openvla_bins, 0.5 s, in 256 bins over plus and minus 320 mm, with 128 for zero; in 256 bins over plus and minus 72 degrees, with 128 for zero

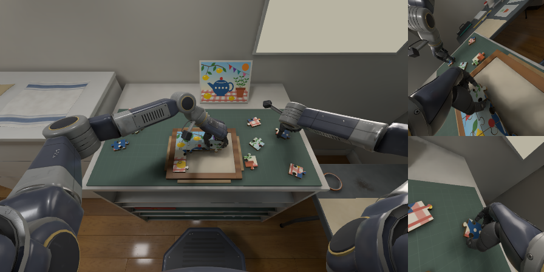R 357 -20 733, 2 57 82, 72 -58 39, 32, tips 15 14 125, 15 79 125, 6 43 74, -10 40 66, -21 39 59. L 49 37 664, 3 59 81, -99 -9 10, 27, tips 16 -17 125, 15 -75 125, 6 -44 68, -10 -41 61, -21 -40 55. Base. Head 0 54. Camera 606, 0 -59 -81

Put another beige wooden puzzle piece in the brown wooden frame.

128 128 128 128 128 128 68 128 129 128 128 126 128 128 128 128 128 128 128 128 128 128 128 128 128 128 128 128 85 128 131 128 128 125 128 128 128 128 128 128 128 128 128 128 128 128 128 128 128
